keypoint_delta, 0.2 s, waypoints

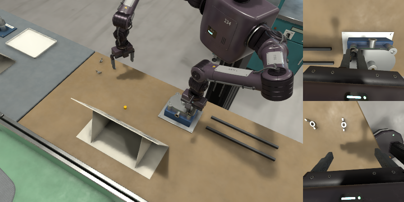R -111 996 1061, 0 100 0, 84 0 55, 110. L 245 973 708, 0 100 0, -83 0 56, 15. Base. Camera 1088, 4 78 62, 100 -5 0

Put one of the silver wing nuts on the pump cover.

R499500501503501498501500500 L501501501516500496482500502 B500500500
